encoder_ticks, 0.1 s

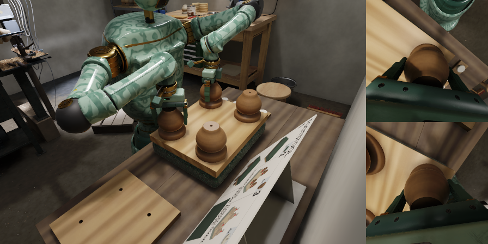R joints 92 52 -71 135 -133 127 88, 381 -199 125, 0 0 -100, -78 -62 0, 96. L joints 123 24 -104 124 -103 88 -88, 377 55 125, -2 -2 -100, -37 93 -1, 96. Torso joints 230. Base. Camera 847 -623 568, -56 59 -58, 75 65 -7
3093,2644,1236,3580,535,3495,3045,96,3443,2320,864,3455,880,3053,1041,96,230,0,0,2048

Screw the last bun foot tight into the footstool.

3048,2638,1287,3581,494,3542,3320,86,3463,2318,845,3456,895,3038,734,86,230,0,0,2048
